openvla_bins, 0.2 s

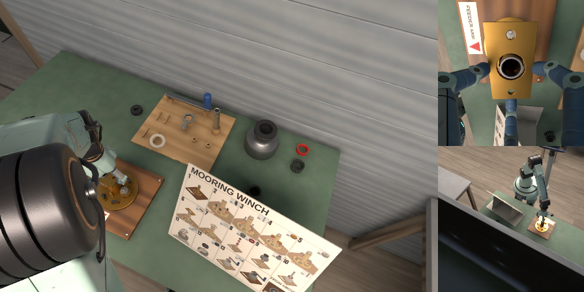R -324 86 743, -10 47 88, 80 -48 35, 61, tips 0 -39 146, 35 20 147, -31 18 146. Base. Camera 867, 4 -51 -86

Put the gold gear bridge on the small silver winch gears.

128 128 129 128 128 128 81 128 128 128 128 128 128 128 128 128 128 128 128
